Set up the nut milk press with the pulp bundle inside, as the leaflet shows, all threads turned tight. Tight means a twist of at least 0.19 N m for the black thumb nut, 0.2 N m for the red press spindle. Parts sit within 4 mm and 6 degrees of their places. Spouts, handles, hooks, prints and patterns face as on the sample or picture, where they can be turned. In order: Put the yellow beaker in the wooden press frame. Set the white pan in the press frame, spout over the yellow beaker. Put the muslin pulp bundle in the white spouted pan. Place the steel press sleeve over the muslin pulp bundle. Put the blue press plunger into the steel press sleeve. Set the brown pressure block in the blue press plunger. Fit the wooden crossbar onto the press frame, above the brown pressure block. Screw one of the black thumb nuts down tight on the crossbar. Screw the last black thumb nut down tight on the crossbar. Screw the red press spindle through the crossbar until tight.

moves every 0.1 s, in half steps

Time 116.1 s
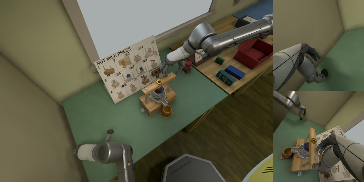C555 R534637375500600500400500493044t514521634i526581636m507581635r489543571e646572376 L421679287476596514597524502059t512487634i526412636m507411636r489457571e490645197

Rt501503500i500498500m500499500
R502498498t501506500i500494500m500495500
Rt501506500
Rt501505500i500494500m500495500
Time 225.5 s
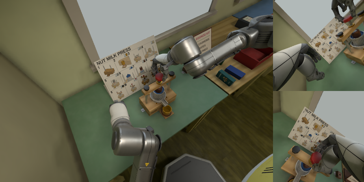C555 R516629365500600493447506584039t513518634i526573636m507573634r489547560e615582373 L469638316483595526529530409044t514479634i526419635m507419636r489457571e481643205

Rt499527494
Rt499527494
R504500499t499527494
R504496499t499527494
Rt499527494
R504496499t499527494
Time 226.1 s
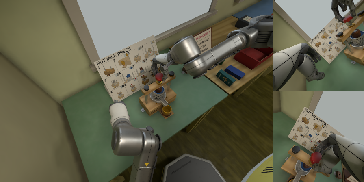C555 R516629365500600493447506584039t513518634i526573636m507573634r489547560e615582373 L469638316483595526529530409044t514479634i526419635m507419636r489457571e481643205

Rt499527494
Rt499526494i498487496
Rt499524495i498488497
R499498506t499511499i499495499m500496499
R491500514t500499500i499500500m500500501
R481502512500498500500i500502500m500501500e482490498
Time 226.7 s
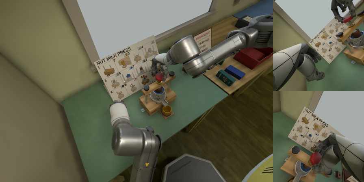C555 R515629365500600493447506584042t513514634i526572635m507572634r489547560e615582373 L469637316483595526529530409044t514479634i526419635m507419636r489457571e481643205

R471502502500494500500m500503500e474490497
R464502496502490500500t501507500i501503500m500503500
R463502502502490500500t501508500i500503500m500503500
R467500513502490502500t501508500i500507500m500507500r500499502
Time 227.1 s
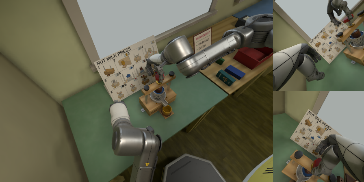C555 R508630365501600493442506581054t511505634i526576636m507575635r489547560e609581372 L469638316483595526529530409044t514479634i526419635m507419636r489457571e481643205

R475500523502490502500t501508500i500512500m500511500r500498505
R487502532502490502500i500511500m500511501r500497507
R498502538502488502500t501509500r500498507
R514502542502488500500t501508500r500499505
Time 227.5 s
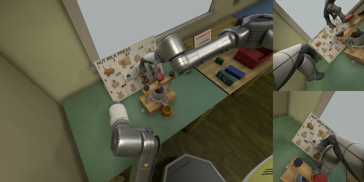C555 R502629369500600493437505577058t512513634i526588636m507587635r489543568e607580372 L468638315483595526529530409044t514479634i526419635m507419636r489457571e481643205

R524504540502486500500m500501500r500500503
R531504527502486502500t499495501m500501500r500500502
R534502513502488502500t499492501
R533500497502488500500t498490501
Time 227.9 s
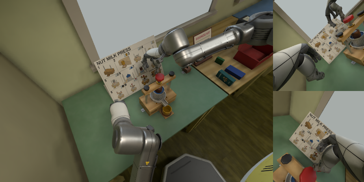C555 R507630376501600494431504572052t514521634i526588636m507589635r489543571e614579374 L469638317483595526529530409044t514479634i526419635m507419636r489457571e481643205

R533502487502488500500t498487500
R531502478500488500500t497483500
R527504467500488502500t497480500e524500503
R518502455500490502500t497480499
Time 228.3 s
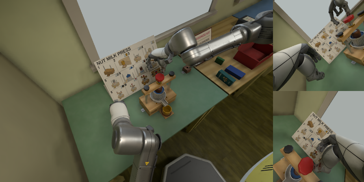C555 R513630375501600496425503566060t512513634i526588636m507589635r489543571e621579375 L469638317483595526529530409044t514479634i526419635m507419636r489457571e481642205

R506502450500490502500t498486499
R495502458500492500500t499494499
R485502466500490500500t501506501
R479500473500490500500t502511501
